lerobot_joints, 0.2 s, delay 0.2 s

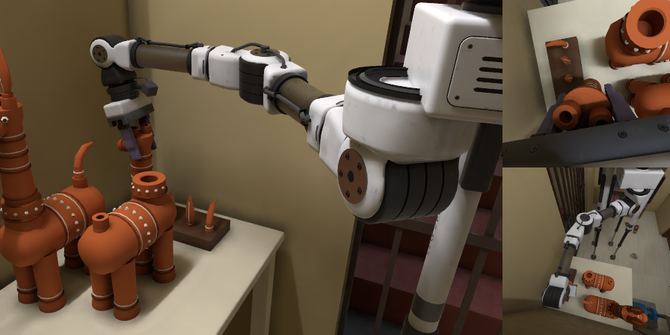R joints 61 94 -94 52 96 -107 -1, 731 -373 244, -30 4 -95, 13 99 1, 55. Torso joints 590. Base. Camera 313 465 630, 18 -89 -42, -98 -22 5
{"j1.pos": 60.5, "j2.pos": 94.4, "j3.pos": -93.8, "j4.pos": 52.3, "j5.pos": 95.7, "j6.pos": -107.4, "j7.pos": -1.2, "grip.pos": 50, "t1.pos": 589.7, "forward.pos": 0.0, "left.pos": 0.0, "turn_left.pos": 0.0}

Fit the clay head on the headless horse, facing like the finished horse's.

{"j1.pos": 63.7, "j2.pos": 94.4, "j3.pos": -89.7, "j4.pos": 54.6, "j5.pos": 102.1, "j6.pos": -108.4, "j7.pos": 28.5, "grip.pos": 43, "t1.pos": 592.7, "forward.pos": -0.1, "left.pos": 0.0, "turn_left.pos": 0.0}
